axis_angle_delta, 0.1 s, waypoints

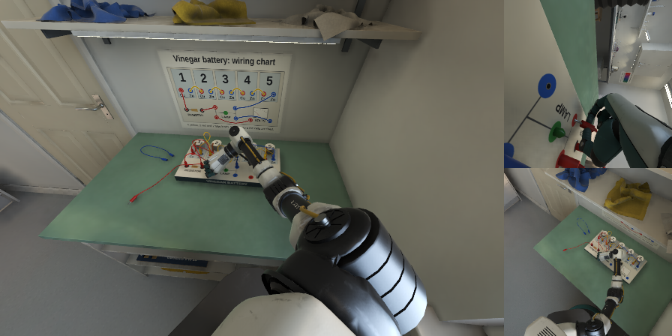R 586 -302 905, 71 34 -62, -43 90 0, 2, tips 18 34 106, 20 56 108, 6 45 62, -10 43 56, -22 42 51. Base. Head -45 45. Camera 59 -62 1483, 49 -50 -72, -71 -71 1

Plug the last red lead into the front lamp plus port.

position: -0.1 0.0 -0.4; rotation: -0.20 0.02 -0.98 0.6; gripper: 0.1; thumb: 0.1 0.7 -0.3; index: 0.1 -0.7 -0.4; middle: 0.0 -0.1 0.1; ring: 0.0 0.0 0.0; little: 0.1 -0.1 0.1
base: 0.0 0.0 0.0
head: -0.5 0.0
